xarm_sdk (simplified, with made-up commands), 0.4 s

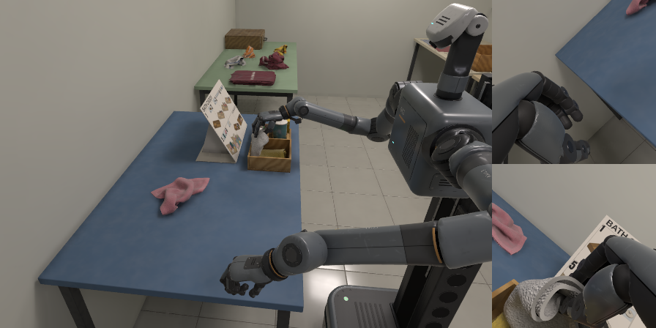R 590 -412 139, 46 10 -88, 87 17 47, 5, tips 19 31 124, 24 54 126, 6 53 125, -14 43 56. L 562 399 134, 11 -3 -99, -97 21 -11, 25, tips 17 -26 123, 25 -67 124, 6 -68 124, -13 -40 67. Base. Camera 500 901 789, 9 -85 -52, -99 -11 -1
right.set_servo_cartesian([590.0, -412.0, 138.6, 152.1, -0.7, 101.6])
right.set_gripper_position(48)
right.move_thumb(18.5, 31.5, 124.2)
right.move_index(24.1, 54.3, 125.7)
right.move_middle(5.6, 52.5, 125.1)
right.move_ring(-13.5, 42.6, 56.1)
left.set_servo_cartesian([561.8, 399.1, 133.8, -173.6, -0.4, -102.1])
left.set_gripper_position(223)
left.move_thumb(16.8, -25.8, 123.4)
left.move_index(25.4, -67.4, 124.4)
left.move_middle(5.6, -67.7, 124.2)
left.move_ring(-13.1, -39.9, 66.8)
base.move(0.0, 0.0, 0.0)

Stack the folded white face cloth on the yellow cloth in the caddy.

right.set_servo_cartesian([591.7, -412.2, 127.3, 152.1, -0.7, 102.1])
right.set_gripper_position(0)
right.move_thumb(20.3, 62.2, 112.0)
right.move_index(22.1, 36.2, 117.8)
right.move_middle(5.6, 38.5, 116.9)
right.move_ring(-13.4, 42.5, 56.4)
left.set_servo_cartesian([561.6, 399.3, 133.8, -173.6, -0.4, -102.1])
left.move_thumb(16.9, -25.5, 123.3)
left.move_index(24.9, -68.1, 124.0)
left.move_middle(5.6, -68.2, 124.5)
left.move_ring(-13.1, -39.9, 66.9)
